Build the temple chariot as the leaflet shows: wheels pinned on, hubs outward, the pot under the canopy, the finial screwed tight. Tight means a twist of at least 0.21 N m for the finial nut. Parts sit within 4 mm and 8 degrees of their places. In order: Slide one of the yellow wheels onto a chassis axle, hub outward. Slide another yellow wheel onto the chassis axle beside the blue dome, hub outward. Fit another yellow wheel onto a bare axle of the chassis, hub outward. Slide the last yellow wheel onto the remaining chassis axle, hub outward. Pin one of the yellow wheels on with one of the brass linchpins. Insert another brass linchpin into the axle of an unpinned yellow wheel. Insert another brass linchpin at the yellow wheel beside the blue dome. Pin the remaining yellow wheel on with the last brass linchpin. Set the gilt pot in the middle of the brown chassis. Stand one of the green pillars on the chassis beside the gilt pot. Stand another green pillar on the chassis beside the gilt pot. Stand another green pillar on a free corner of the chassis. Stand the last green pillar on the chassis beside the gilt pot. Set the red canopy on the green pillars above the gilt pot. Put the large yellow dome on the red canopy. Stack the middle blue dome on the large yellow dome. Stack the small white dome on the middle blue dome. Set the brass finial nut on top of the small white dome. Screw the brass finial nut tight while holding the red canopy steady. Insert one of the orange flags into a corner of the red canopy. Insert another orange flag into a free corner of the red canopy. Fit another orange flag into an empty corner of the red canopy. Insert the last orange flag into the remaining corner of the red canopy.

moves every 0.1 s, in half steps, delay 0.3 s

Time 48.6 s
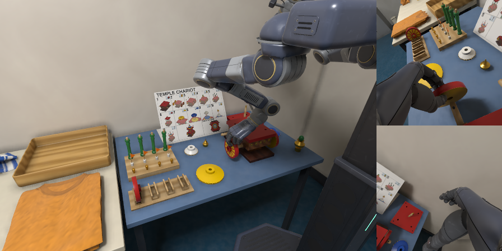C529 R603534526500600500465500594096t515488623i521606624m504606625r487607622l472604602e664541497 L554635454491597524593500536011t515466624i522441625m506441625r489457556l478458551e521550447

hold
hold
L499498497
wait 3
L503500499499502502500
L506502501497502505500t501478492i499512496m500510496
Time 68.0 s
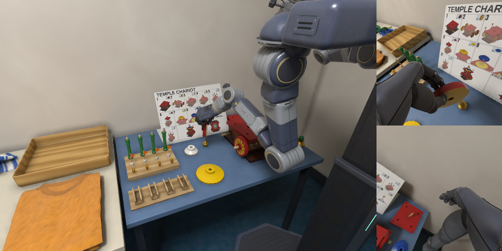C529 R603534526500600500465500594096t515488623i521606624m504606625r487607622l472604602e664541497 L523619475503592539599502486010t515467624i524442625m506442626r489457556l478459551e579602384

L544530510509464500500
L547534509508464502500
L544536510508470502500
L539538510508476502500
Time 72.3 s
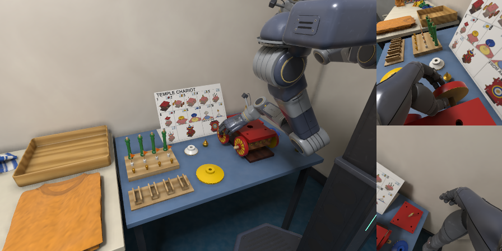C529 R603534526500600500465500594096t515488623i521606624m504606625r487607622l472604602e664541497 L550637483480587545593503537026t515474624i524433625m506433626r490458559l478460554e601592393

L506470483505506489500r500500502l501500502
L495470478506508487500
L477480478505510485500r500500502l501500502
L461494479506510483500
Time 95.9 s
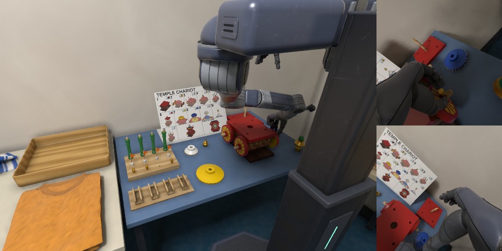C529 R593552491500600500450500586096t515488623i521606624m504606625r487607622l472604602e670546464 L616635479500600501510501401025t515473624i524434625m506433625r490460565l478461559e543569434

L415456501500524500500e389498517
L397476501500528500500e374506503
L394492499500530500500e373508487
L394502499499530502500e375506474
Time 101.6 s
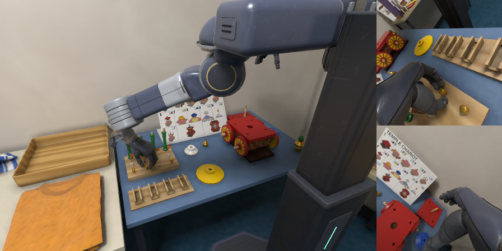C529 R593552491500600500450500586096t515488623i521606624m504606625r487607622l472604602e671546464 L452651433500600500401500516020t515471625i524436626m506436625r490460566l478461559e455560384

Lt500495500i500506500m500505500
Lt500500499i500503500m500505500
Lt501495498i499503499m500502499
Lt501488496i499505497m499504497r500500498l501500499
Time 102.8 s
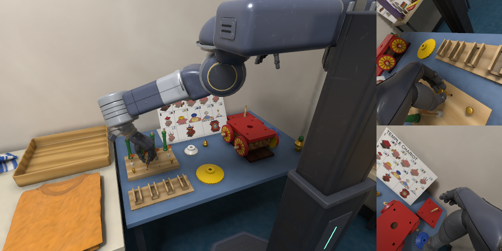C529 R593552491500600500450500586096t515488623i521606624m504606625r487607622l472604602e671546464 L453642434499600500402500518004t515462624i523443626m506443625r490460561l479461555e453556382

L567444555500528500500e502472559
L568448556500528500500e509476564
L569454558500528500500m500508496r499499499l500499499e516482572
L571464559500530500500e524488578
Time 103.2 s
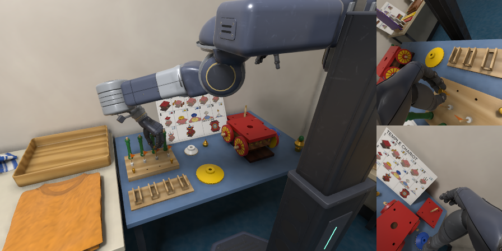C529 R593552491500600500450500586096t515488623i521606624m504606625r487607622l472604602e670546464 L464629444499600500406499534004t515463624i523444626m506443625r491459558l479460553e451549386

L574478563501532498500e536496591
L577490562501532498500r500499499l500499499e546500594
L584498556500534500500e554502589
L591502542500534500500e557506579
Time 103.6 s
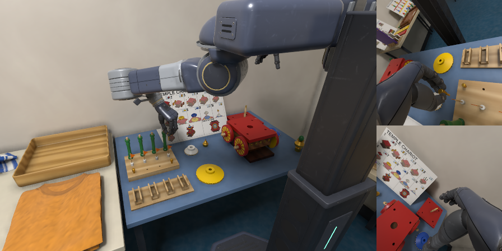C529 R593552491500600500450500586096t515488623i521606624m504606625r487607622l472604602e671546464 L479620457499600500416499554004t515463624i523444626m506443625r490458557l478459552e454545401

L595504524500534500500e553504564
L598504505500532500500e545500549
L599504488502530501500
L599502479502530501500
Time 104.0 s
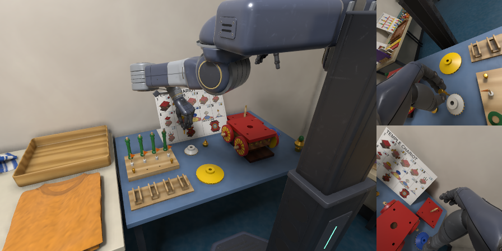C529 R593552492500600500450500586096t515488623i521606624m504606625r487607622l472604602e671546464 L498620469500600499433500574004t515463624i523444626m506443625r490458556l478458551e465545420

L598502477501530498500
L598504477499528497500e550504538
L598504477501528498500e558502542
L598502477500530500500e562504537
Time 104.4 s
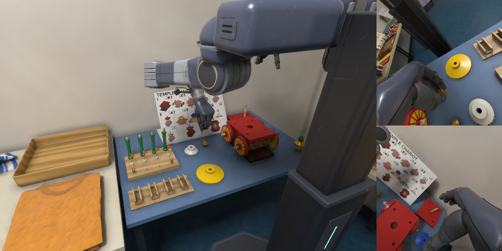C529 R593552491500600500450500586096t515488623i521606624m504606625r487607622l472604602e671546464 L520621467499600500452499588004t515463624i523444626m506443625r490458556l478458551e474546429

L599502475500530500500e571508537
L594504477500528500500e575506534
L581510480501524498500e571508528
L559518484501518498500
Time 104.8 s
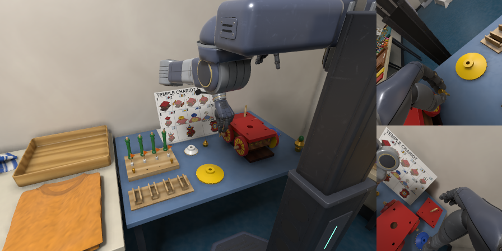C529 R593552491500600500450500586096t515488623i521606624m504606625r487607622l472604602e671546464 L539622462499600500471500596004t515463624i523444626m506443625r490458556l478458551e486547437

L531528491
L509528495500502500500
L499512497500502500500
hold
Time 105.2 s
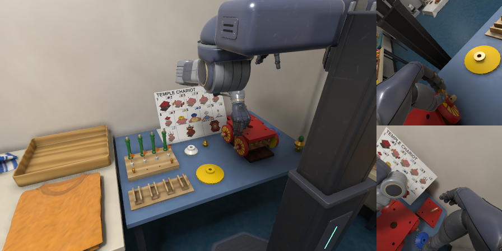C529 R594552491500600500450500586096t515488623i521606624m504606625r487607622l472604602e671546464 L558625458499600500489500599004t515463624i523444626m506443625r490458556l478458551e501548443

L499498497
hold
hold
hold
L497500496
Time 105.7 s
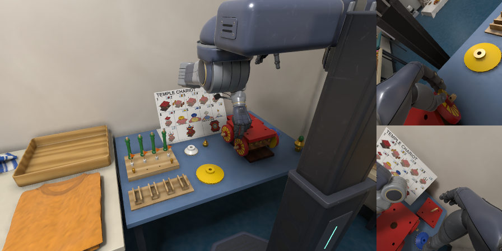C529 R593552491500600500450500586096t515488623i521606624m504606625r487607622l472604602e670546464 L559628458499600500490500600004t515463624i523444626m506443625r490458556l478458551e504551443

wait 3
L499500497
L501504498
L504508500501500503500
L506510501
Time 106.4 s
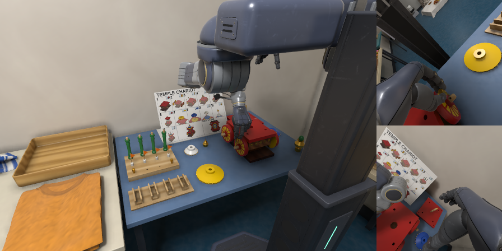C529 R593552491500600500450500586096t515488623i521606624m504606625r487607622l472604602e671546464 L559628458499600500490500600004t515463624i523444626m506443625r490458556l478458551e503551443

L504508500499500502500
L505508498499500502500
L505508498501500503500
L503508499
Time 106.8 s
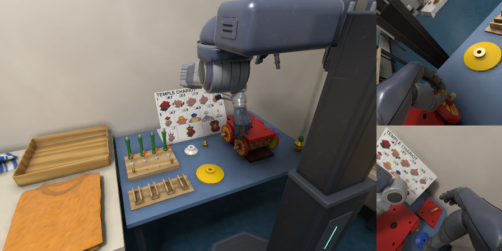C529 R593552491500600500450500586096t515488623i521606624m504606625r487607622l472604602e671546464 L559630459498600500490500600004t515463624i523444626m506443625r490458556l478458551e505552443

L501508498
L499506497
L499504497t501486495m499508495r500499500
L498504499
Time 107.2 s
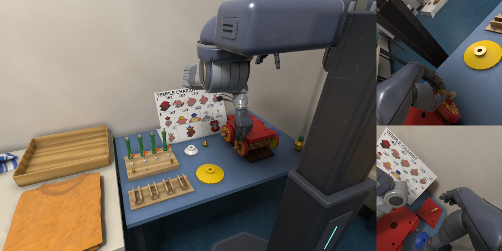C529 R593552491500600500450500586096t515488623i521606624m504606625r487607622l472604602e670546464 L561632459497600500490500600004t515463624i523444626m506443625r490458556l478458551e508553444

L499504497
L499502497
L499502497
L499504497
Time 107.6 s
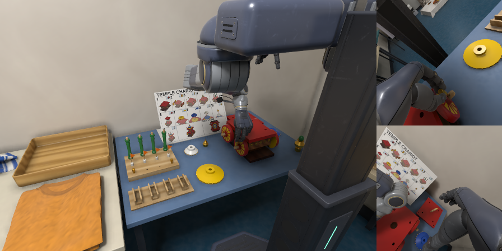C529 R593552491500600500450500586096t515488623i521606624m504606625r487607622l472604602e670546464 L561633459497600500490500600004t515463624i523444625m506443625r490457556l478458551e509553443

L499508497
L496508498
L499508497
L499508497
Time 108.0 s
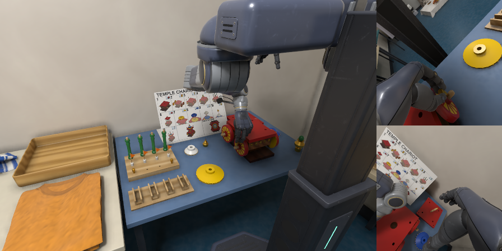C529 R593552491500600500450500586096t515488623i521606624m504606625r487607622l472604602e670546464 L561634459497600500490500600004t515463624i523444625m506443624r490457556l478458551e509554443

L499508497e506500501
L499508497e506500501
L499508497e508502502
hold
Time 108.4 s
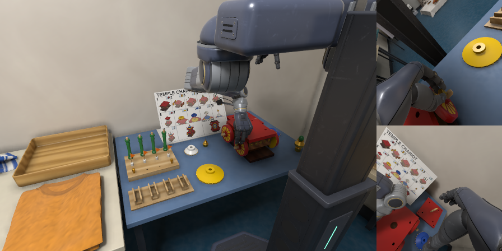C529 R593552491500600500450500586096t515488623i521606624m504606625r487607622l472604602e670546464 L561636459497600500490500600004t515463624i523444625m506443624r490457556l478458551e510555443

hold
hold
R510498520e520488487 Lt500492497i499505498m500504498
R525498545e528484478 Lt500499500i500501500m500501500
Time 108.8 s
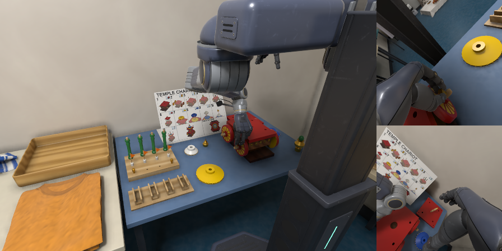C529 R593552491500600500450500586096t515488623i521606624m504606625r487607622l472604602e670546464 L561638459497600500490500600004t515463624i523444625m506443624r490457556l478458551e510555443

R538498568e524498478 Lt500501500i500498500m500499500
R545498582e511508487 Lt500502500i500497500m500497500
R546500587e503508495 Lt500503500i500496500m500496500
R543500581e501502498 Lt500507500i500491500m500492500r500501502l500501501
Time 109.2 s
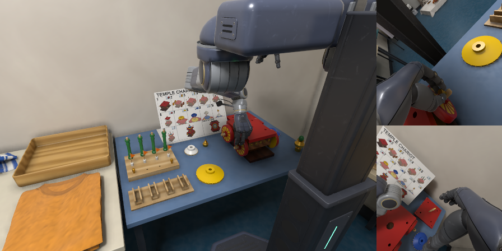C529 R596552497500600500450500586096t515488623i521606624m504606625r487607622l472604602e674544462 L561638459497600500490500600005t514464624i523444625m506443624r490457556l478458551e510555443

R534498563 Lr500503503l500502504
R522496542 Lt501505500m500496501r500503504l501503504
R511496519 Lr500501506l501501505
R503498504 Lm501499501
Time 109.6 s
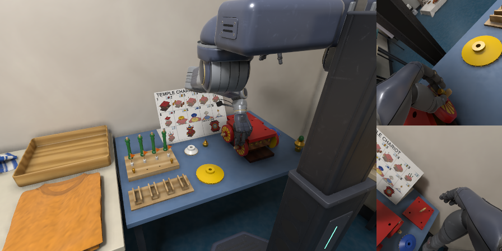C529 R606552515500600499449501586096t515488623i521606624m504606625r487607622l472604602e675544460 L561638459497600500490500600014t514468624i524439626m506438624r490457557l478458551e510555443

Lr500501503l500500503
Lr500500502
Lr500500502l500500502
L499496497
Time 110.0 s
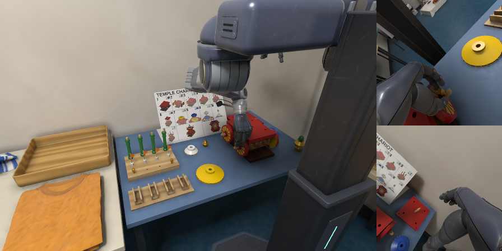C529 R609552522500600500449500586096t515488623i521606624m504606625r487607622l472604602e675544461 L561638459497600500490500600024t515472624i524433626m506434625r490460563l479461557e510555443

L499480497
L495462497500498500500r500500501
L481452493500492500500
L461452488500484500500
L437472483500474500500e418488477
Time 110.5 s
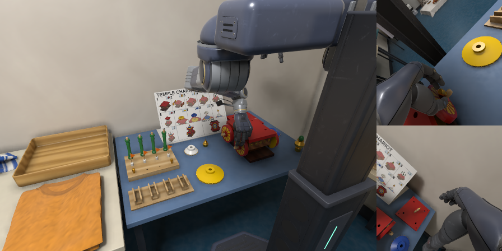C529 R609552522500600500450500586096t515488623i521606624m504606625r487607622l472604602e675544461 L561636459497600500490500600024t515473624i524433626m507434626r490460565l478461559e510554443

L419496478500466500500e407496463
L414508476500464500500e406502452
L415510474501464498500e410504443
L414508476501464498500e415504436
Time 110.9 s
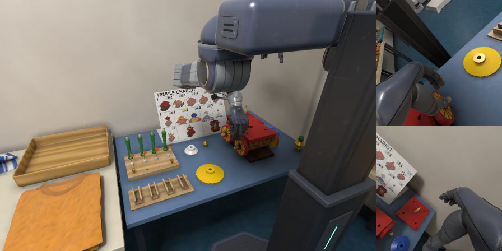C529 R609552522500600500450500586096t515488623i521606624m504606625r487607622l472604602e675544461 L555628457497600500482500598024t515473624i524433626m507434626r490460566l478461559e496551441

L414508476500462500500e422502431
L414508476500462500500e430502428
L412508475500464500500e438500425
L412508475500464500500e447500423
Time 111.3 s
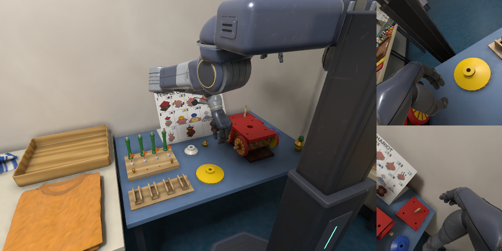C529 R609552522500600500450500586096t515488623i521606624m504606625r487607622l472604602e675544460 L534630452497600500452499588024t515473624i524433626m507434626r490460566l478461559e475551428

L414508476500464500500e454500422
L414508476500464500500e461500421
L413508478502464501500e468498424
L414508476502464501500e473496427
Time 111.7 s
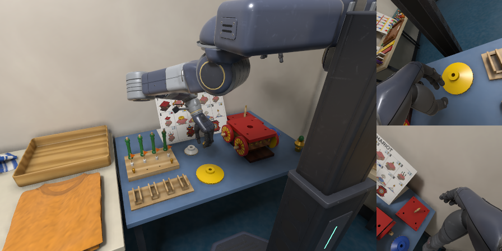C529 R609552522500600500450500586096t515488623i521606624m504606625r487607622l472604602e675544460 L517631448498600499432499573024t515473624i524433626m507434626r490460566l478461559e461551411

L414508476500462500500e481500430
L413508478500462500500e487502436
L416508477500464500500e491502442
L416508477500464500500e494502448
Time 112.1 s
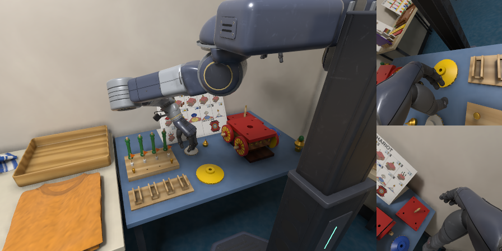C529 R609552522500600500450500586096t515488623i521606624m504606625r487607622l472604602e675544460 L495634442498600499412499548024t515473624i524433626m507434626r490460566l478461559e453550393

L414508476502464501500e497502452
L414508476502464501500e500504455
L416508477500464500500e502506463
L416508477500464500500e503504470
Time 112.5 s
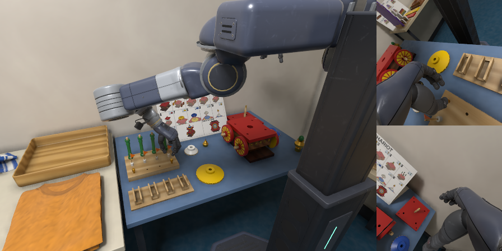C529 R609552522500600500450500586096t515488623i521606624m504606625r487607622l472604602e675544461 L476636437499600499402499521024t515473624i524433626m507433626r490460566l478461559e451551379

L416508477502464501500e504508478
L418508477502464501500e503510484
L424508478500466500500e504508493
L440504482500474500500e503506499
